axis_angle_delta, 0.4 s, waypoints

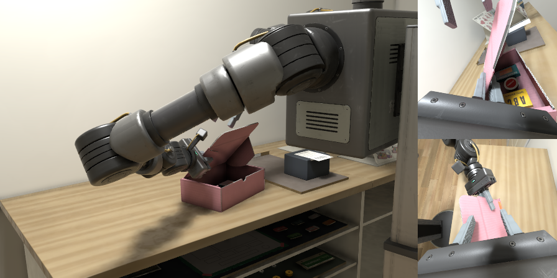R 496 -21 252, 12 58 -80, 98 4 17, 56. L 518 28 141, 29 -93 -24, -72 -4 -70, 9. Base. Camera -383 914 492, 69 -69 -23, -71 -70 -3

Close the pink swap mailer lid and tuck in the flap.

right position: -2.8 -0.2 -4.6; rotation: -0.74 0.09 0.66 0.3
left position: 0.0 -0.1 -0.1; rotation: 0.44 0.62 -0.65 0.1; gripper: 0.0
base: 0.0 0.0 0.0
